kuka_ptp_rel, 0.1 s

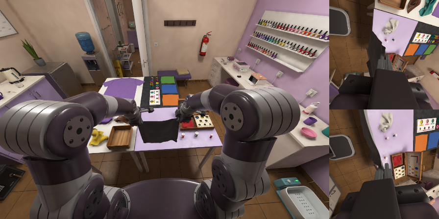R joints -7 10 0 124 12 25 -95, 446 -121 1341, 36 13 -92, 93 1 37, 6. L joints -11 3 13 117 -1 25 102, 440 116 1340, 37 -7 -93, 93 1 37, 2. Torso joints 979. Base. Camera 19 -4 1857, 71 -5 -71, -6 -100 0

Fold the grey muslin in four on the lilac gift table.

R: PTP_REL {A1 0.07, A2 0.10, A3 0.01, A4 -0.10, A5 0.08, A6 0.03, A7 -0.13}
R: GRIP(0.0)
L: PTP_REL {A1 -0.04, A2 0.11, A3 -0.01, A4 -0.12, A5 -0.05, A6 0.03, A7 0.07}
L: GRIP(0.0)
SET_base({forward -9.9, left 3.6, turn_left -0.05})
